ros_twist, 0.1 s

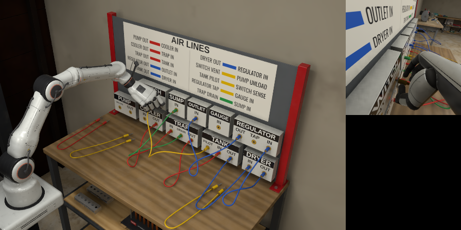R 827 -122 212, 48 -1 -88, -3 -100 -1, 14, tips 24 42 154, 25 92 156, 9 62 104, -14 56 89, -30 56 82. Base. Camera -499 -1284 1251, 67 53 -53, 62 -78 0

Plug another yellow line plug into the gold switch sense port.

twist: {linear: {x: -0.039, y: -0.001, z: -0.003}, angular: {x: 0.00, y: 0.00, z: 0.00}}
gripper: {position: 0.013}
thumb: {thumb_x: 0.000, thumb_y: 0.000, thumb_z: 0.000}
index: {index_x: 0.000, index_y: 0.000, index_z: 0.000}
middle: {middle_x: 0.000, middle_y: 0.000, middle_z: 0.000}
ring: {ring_x: 0.000, ring_y: 0.000, ring_z: 0.000}
little: {little_x: 0.001, little_y: -0.002, little_z: 0.010}
cmd_vel: {linear: {x: 0.000, y: 0.000}, angular: {z: 0.00}}
